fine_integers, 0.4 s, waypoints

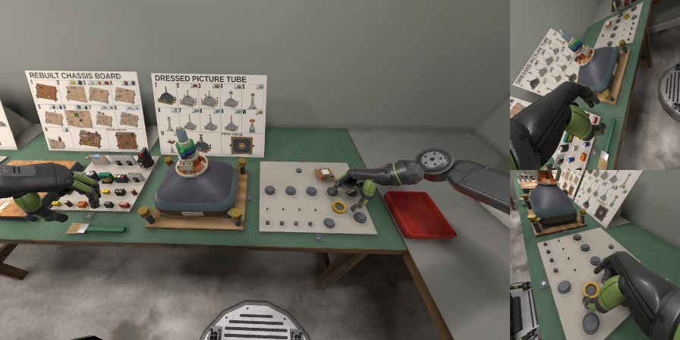R 432 -253 47, -31 38 -87, 76 65 1, 35, tips 15 12 124, 15 81 126, 6 44 74, -10 40 66, -21 39 59. L 304 389 170, 1 1 -100, -70 71 0, 41, tips 15 -19 124, 24 -75 125, 7 -75 125, -10 -40 66, -22 -40 59. Base. Head 2 47. Camera 100 3 524, 68 2 -73, 3 -100 0
43236,-25328,4708,-11169,-24137,-3081,3548,1506,1190,12413,1492,8117,12567,609,4361,7405,-1000,4015,6612,-2126,3915,5949,30426,38874,16951,-11859,28970,56,4101,1475,-1908,12432,2356,-7504,12527,674,-7515,12511,-995,-3993,6568,-2164,-3959,5924,0,0,0,306,8211

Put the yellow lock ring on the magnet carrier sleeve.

43423,-25322,1775,-11184,-24148,-3060,3532,1511,1211,12460,1499,8162,12536,611,4358,7366,-1030,4044,6533,-2098,3908,5954,30421,38866,16953,-11862,28976,47,4100,1484,-1888,12433,2354,-7510,12524,671,-7522,12507,-998,-3985,6567,-2158,-3968,5904,-2,2,3,301,8210
